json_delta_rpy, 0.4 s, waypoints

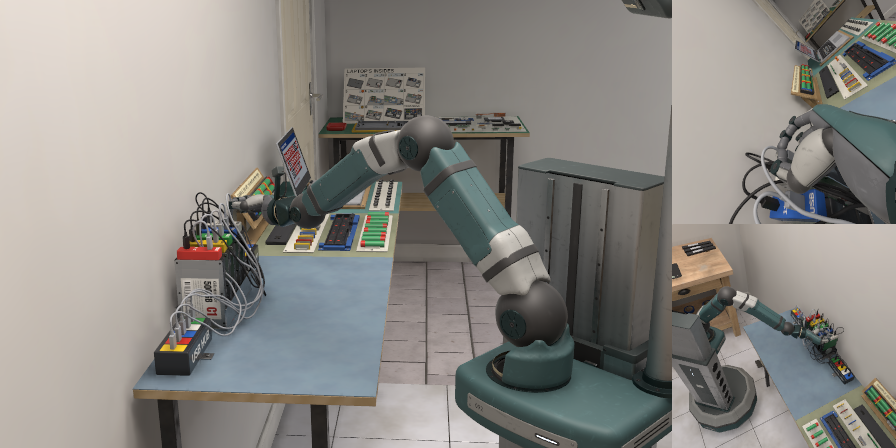R 140 -763 213, 64 -76 -5, -75 -62 -24, 0, tips 19 38 106, 22 52 108, 6 45 63. Base. Camera 1084 701 681, -63 -72 -29, -75 66 -2

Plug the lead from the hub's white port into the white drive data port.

{"arm": {"position": {"x": 1.9, "y": 1.3, "z": -9.9}, "rotation": {"roll": -1.5, "pitch": 1.2, "yaw": 0.3}, "thumb": {"thumb_x": 0.2, "thumb_y": 10.9, "thumb_z": -6.5}, "index": {"index_x": -0.7, "index_y": -10.6, "index_z": -7.5}, "middle": {"middle_x": 0.0, "middle_y": 0.0, "middle_z": -0.1}}}
